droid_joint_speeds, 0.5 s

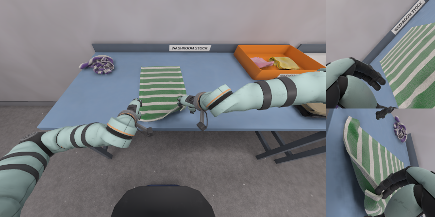R joints 103 67 -95 131 59 -61 69, 488 -106 886, 27 -17 -95, 65 76 5, 40, tips 13 13 104, 18 65 106, 3 66 105. L joints 55 45 -54 138 47 -126 121, 477 105 881, 40 0 -92, -92 -1 -40, 40, tips 13 -13 105, 17 -66 105, 4 -66 105. Torso joints 172. Base. Head 0 40. Camera 190 0 1279, 60 0 -80, 0 -100 0

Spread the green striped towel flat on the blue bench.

[-0.03, 0.03, 0.04, 0.03, -0.03, -0.02, 0.14, 0.50, 0.000, 0.000, 0.000, 0.000, 0.000, 0.000, 0.000, 0.000, 0.000, 0.01, -0.01, 0.05, 0.01, 0.09, -0.03, -0.01, 0.50, 0.000, 0.000, 0.000, 0.000, 0.000, 0.000, 0.000, 0.000, 0.000, 0.000, 0.000, 0.000, 0.000, 0.00, 0.00]
